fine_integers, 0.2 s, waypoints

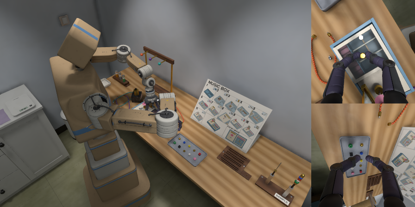R 421 -295 112, 32 0 -95, 91 28 31, 12, tips 0 -15 146, 0 14 146. L 374 -69 69, -5 -35 -94, -97 24 -3, 9, tips 0 12 146, 0 -13 146. Base. Camera -10 -941 1069, 30 66 -69, 89 -45 -4
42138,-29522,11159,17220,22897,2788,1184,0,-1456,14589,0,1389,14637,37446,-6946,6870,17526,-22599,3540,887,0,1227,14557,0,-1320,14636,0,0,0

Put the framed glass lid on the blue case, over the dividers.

42146,-29512,11162,17216,22892,2774,1225,0,-1518,14542,0,1379,14641,37302,-7183,6825,17531,-22600,3544,0,0,-824,13488,0,1768,12855,-8,18,0
